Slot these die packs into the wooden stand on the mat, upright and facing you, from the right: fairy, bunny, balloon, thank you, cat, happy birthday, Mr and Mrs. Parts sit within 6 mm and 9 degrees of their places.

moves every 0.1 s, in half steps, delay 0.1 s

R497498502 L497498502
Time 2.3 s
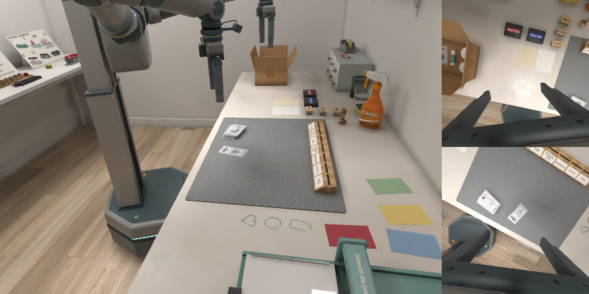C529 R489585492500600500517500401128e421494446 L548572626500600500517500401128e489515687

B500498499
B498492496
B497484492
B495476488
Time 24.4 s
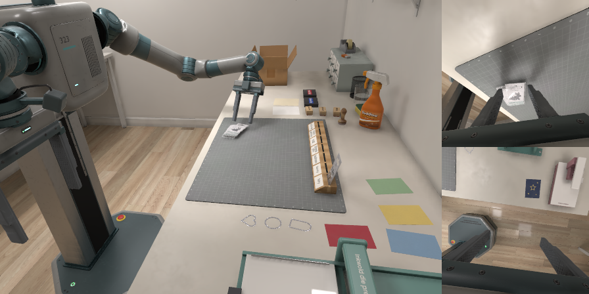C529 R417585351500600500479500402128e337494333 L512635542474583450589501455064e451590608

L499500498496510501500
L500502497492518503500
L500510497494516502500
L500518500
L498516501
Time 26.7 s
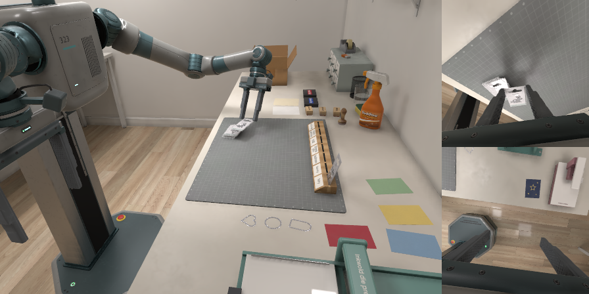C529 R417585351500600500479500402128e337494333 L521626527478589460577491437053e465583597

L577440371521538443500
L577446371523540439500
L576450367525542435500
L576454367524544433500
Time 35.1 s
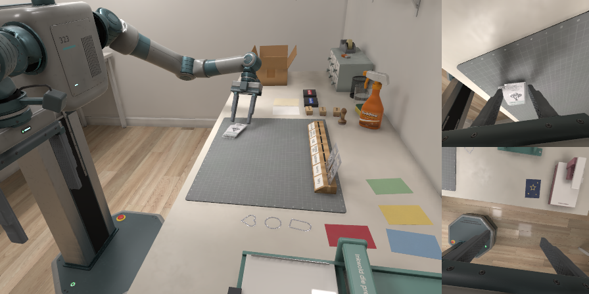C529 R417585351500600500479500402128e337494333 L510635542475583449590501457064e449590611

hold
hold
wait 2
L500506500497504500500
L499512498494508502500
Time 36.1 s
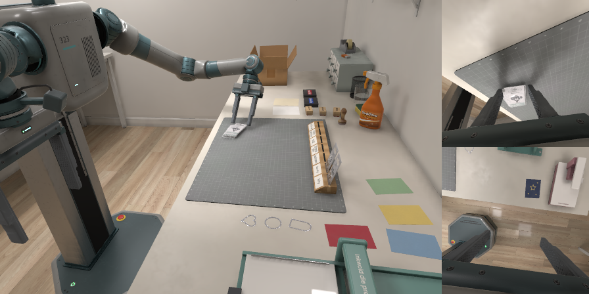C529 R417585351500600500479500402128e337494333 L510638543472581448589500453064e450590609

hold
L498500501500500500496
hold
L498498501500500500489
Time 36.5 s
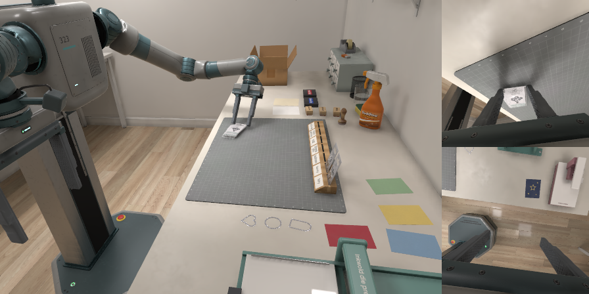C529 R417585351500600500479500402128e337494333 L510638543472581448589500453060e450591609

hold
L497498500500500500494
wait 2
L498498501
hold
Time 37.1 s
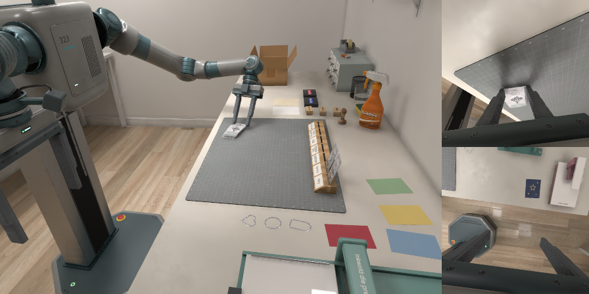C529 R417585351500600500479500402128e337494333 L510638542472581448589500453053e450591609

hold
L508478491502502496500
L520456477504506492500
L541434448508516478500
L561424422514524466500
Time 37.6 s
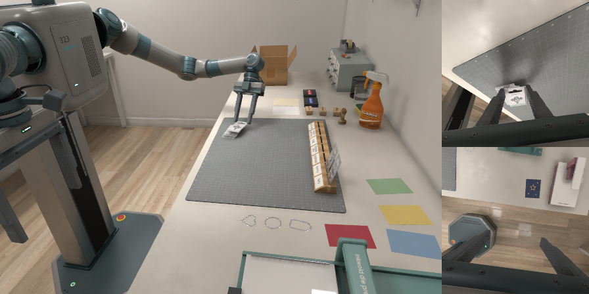C529 R417585351500600500479500402128e337494333 L512634540474582450587498452053e452590608

L578424404520532454500
L585430394524536449500
L588440391524540443500
L586446390526542439500
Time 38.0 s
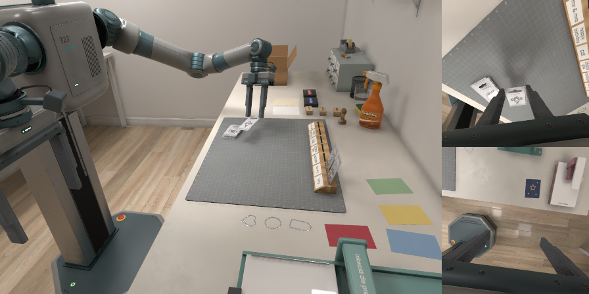C529 R417585351500600500479500402128e337494333 L526622523489593464574484434053e465584597

L585450388526544436500
L584454389528546435500
L584460387527548434500
L584464384528548432500
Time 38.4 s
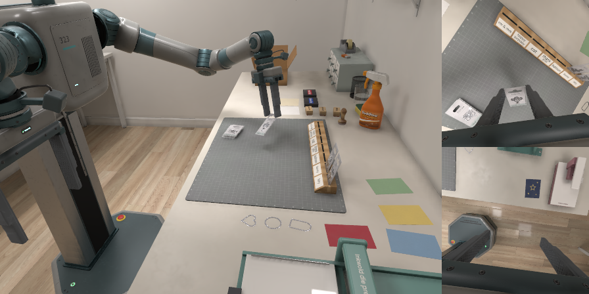C529 R417585351500600500479500402128e337494333 L541614503517596480544474414053e476577580

L586470382528548432500
L589476383528548432500e524480420
L594484384527546434500e520484421
L600492387525544438500
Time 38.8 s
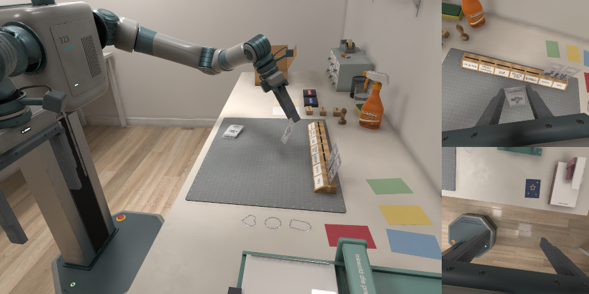C529 R417585351500600500479500402128e337494333 L557609482549586486507480402053e482572565

L599504400519536450500
L596510418515526463500
L578516447507516479500
L556516471
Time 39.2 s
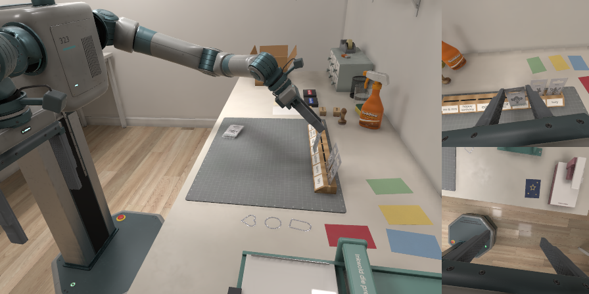C529 R417585351500600500479500402128e337494333 L576610464569571484482494402053e485570547

L531510491499502496500
hold
hold
hold
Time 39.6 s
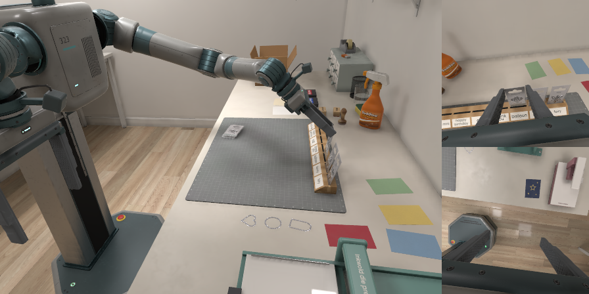C529 R417585351500600500479500402128e337494333 L580611462570569483481495402053e485570544

hold
L500500503
L498504504
L497508502
L495512504
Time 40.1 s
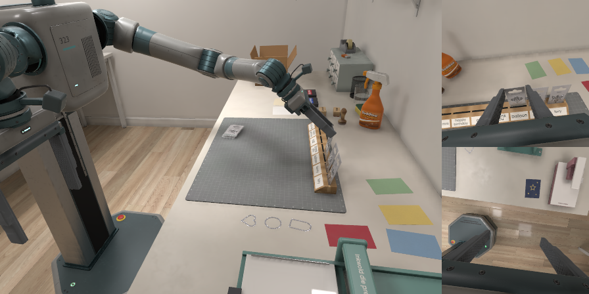C529 R417585351500600500479500402128e337494333 L580612462570570483481494402053e484570544

L496512505
L496512505
L497510502503502500500
L496510498504502499500
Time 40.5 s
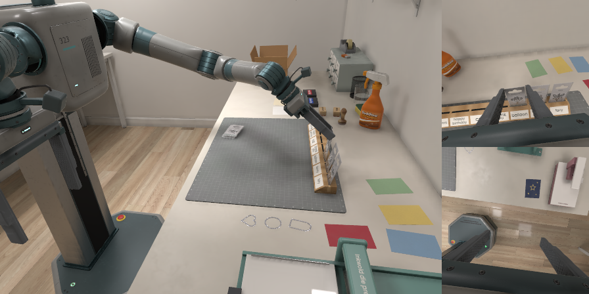C529 R417585351500600500479500402128e337494333 L579614463570570483481495402053e484572544

L495510496506502498500
L495510496506500498500
L495510496506500498500
L494510499504500499500e500496487
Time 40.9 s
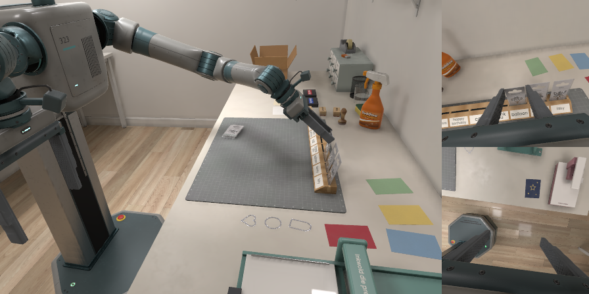C529 R417585351500600500479500402128e337494333 L579616462570570485480498402053e484572543

L496506501
hold
hold
hold
L500498503500500500510
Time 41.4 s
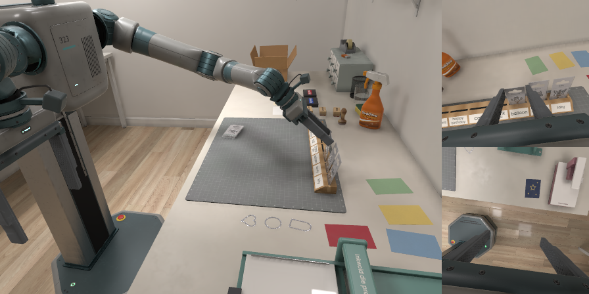C529 R417585351500600500479500402128e337494333 L579618461570570486480500402053e484572542

L500498503500500500506
hold
hold
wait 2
L471494512
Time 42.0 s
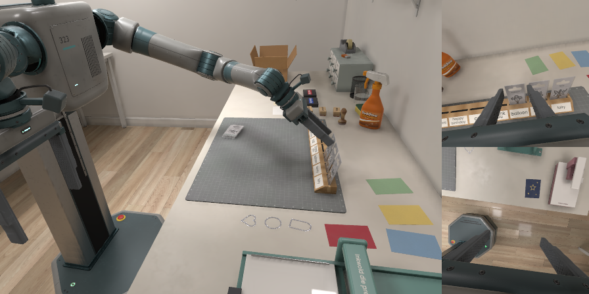C529 R417585351500600500479500402128e337494333 L579618461570570486480500402059e484572542

L442490527500498503500
L409492556492486516500
L389494579483474534469e490520579
L384500595475462550500e489516580
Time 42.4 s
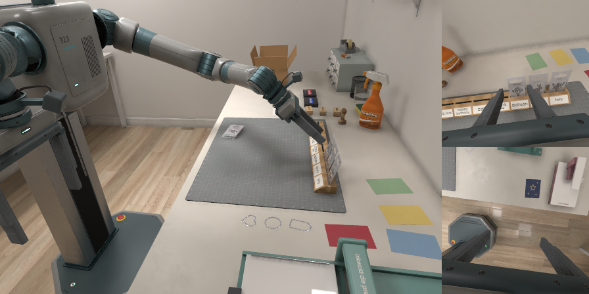C529 R417585351500600500479500402128e337494333 L568617467567573487485497401058e482575553

L386504601471454558500e488514573
L393508601471450563500e485516565
L396512601469448565500e479520564
L401514600469446567500
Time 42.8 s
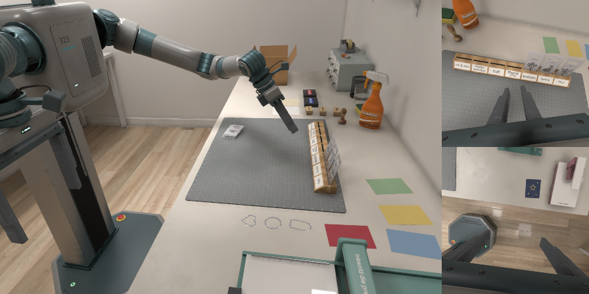C529 R417585351500600500479500402128e337494333 L551617482547587488511481402028e480577563

L405516599467446569500
L408518600469448567500
L411518600468448566500
L409522601469448565500
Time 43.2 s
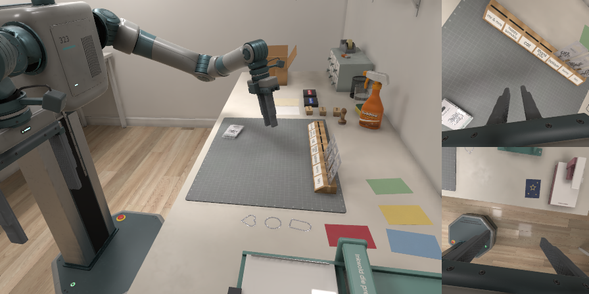C529 R417585351500600500479500402128e337494333 L535620499515597480550475417028e475583576

L409524604469450565500e441526599
L408530607469452562500e432516614
L411532607472456555500e422514614
L416538601479464544500
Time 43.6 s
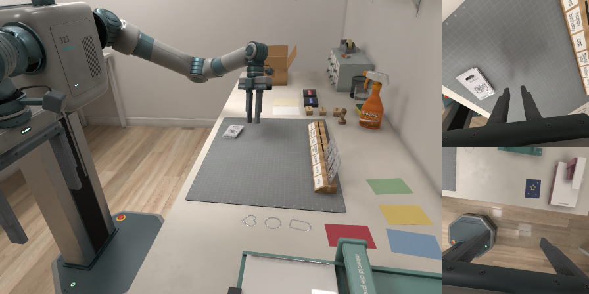C529 R417585351500600501479500402128e337494333 L520625517488592463579486441028e464588593

L426542588485476532500
L448542563492486519500
L467536539
L484522518
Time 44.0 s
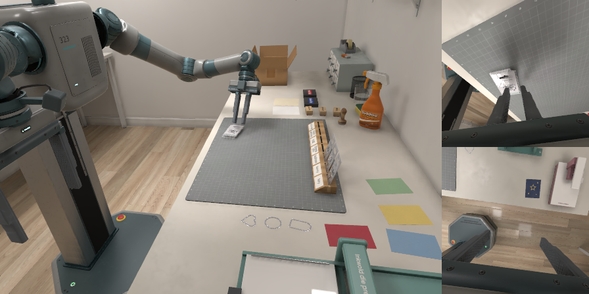C529 R417585351500600500479500402128e337494333 L506633533476583450590500457028e449591609

hold
hold
hold
L498508501500498500500
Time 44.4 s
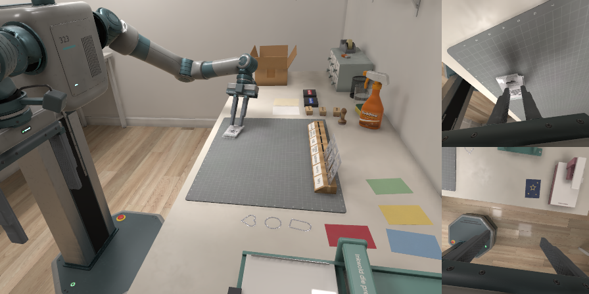C529 R417585351500600500479500402128e337494333 L505635534476583450590500457028e448592610

L497514500500494500500
L499514506
L503508513
L506502521
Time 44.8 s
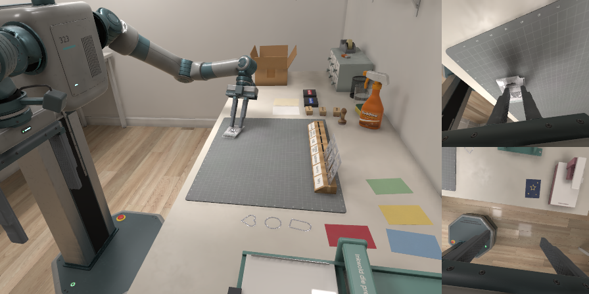C529 R417585351500600500479500402128e337494333 L505637535477583449591501460028e447593610

L507502522
L507500522
L509500521
L509500521
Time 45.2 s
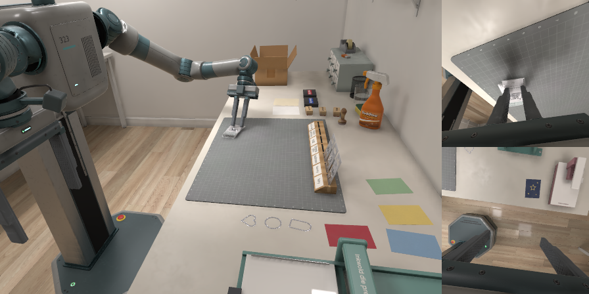C529 R417585351500600500479500402128e337494333 L506638538477583449591501460028e447592611

L507500522
L506492518
L503484513499500498536
L503484510
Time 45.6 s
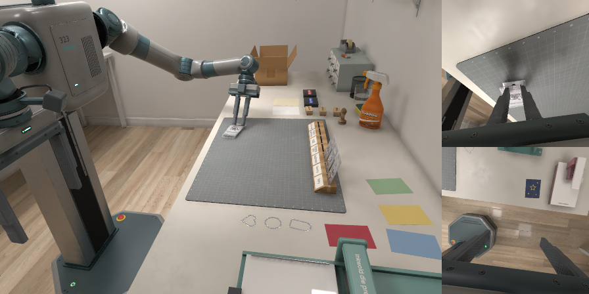C529 R417585351500600500479500402128e337494333 L508637542477583449591500460029e447591612

L504488512
hold
hold
hold
